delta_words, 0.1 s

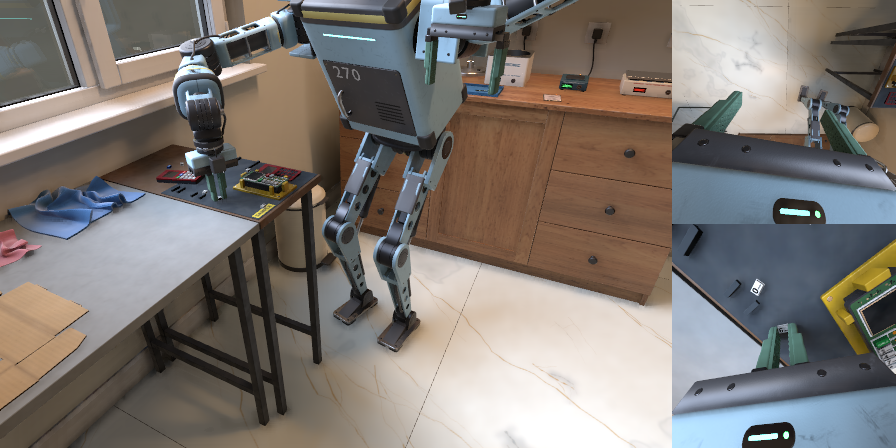R -311 510 994, 0 100 0, 82 0 58, 13. L 214 194 790, 0 100 0, -76 0 65, 110. Base. Camera 1288, -1 52 85, 100 3 0

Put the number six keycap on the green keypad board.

R right 1 up 10 away 1 tipaway 0 close 2 L right 0 B500500500
